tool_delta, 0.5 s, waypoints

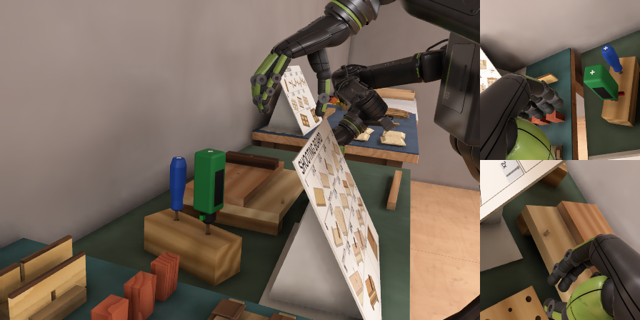R 224 312 1020, -11 99 -2, -94 -11 -33, 14, tips 15 32 125, 24 61 125, 6 61 125, -10 40 66, -22 39 59. L 86 87 658, -1 100 0, 100 1 1, 73, tips 15 -3 124, 21 -91 126, 4 -90 125, -13 -91 122, -27 -93 108. Base. Camera 408, 2 26 97, 100 -7 0

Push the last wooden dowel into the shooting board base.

R519434509499498518501t500500500i500500500m500500500r500500500l501500500 L500500500500500500501t500500500i500500500r500500500l500500500 B500500500
